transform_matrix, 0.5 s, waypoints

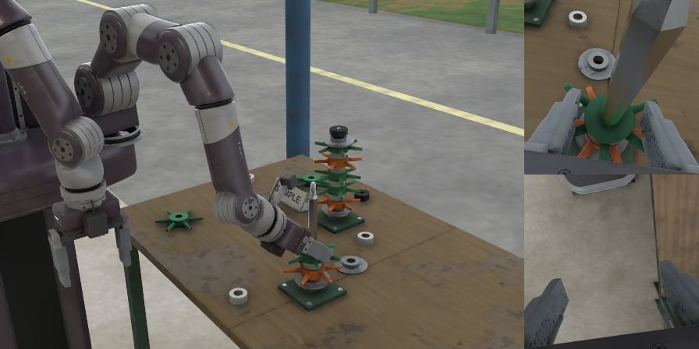R 349 25 179, 0 0 -100, 0 100 0, 94. L 421 434 105, 0 77 -64, 100 0 0, 62. Base. Camera 1242 -243 731, -76 52 -40, 57 82 -2
right matrix: -1.000 0.000 -0.002 0.349 0.000 1.000 -0.002 0.025 0.002 -0.002 -1.000 0.179; gripper: 0.094
left matrix: 0.000 1.000 0.004 0.421 0.637 -0.003 0.771 0.434 0.771 0.002 -0.637 0.105; gripper: 0.062
base: 0.000 0.000 0.000

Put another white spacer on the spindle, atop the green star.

right matrix: -1.000 0.000 -0.002 0.349 0.000 1.000 -0.002 0.025 0.002 -0.002 -1.000 0.180
left matrix: -0.001 1.000 0.004 0.421 0.639 -0.003 0.769 0.423 0.769 0.003 -0.639 0.118
